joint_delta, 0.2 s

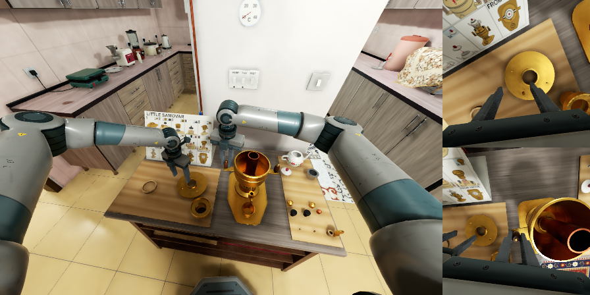R joints 80 21 -83 99 -99 95 -79, 591 -45 994, 0 0 -100, -42 -91 0, 22. L joints 90 32 -116 96 -93 64 -146, 612 184 872, 0 0 -100, -51 -86 0, 74. Torso joints 783. Camera 140 -3 1514, 73 -3 -68, -4 -100 0

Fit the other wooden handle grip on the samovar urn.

R495500497499494495499479
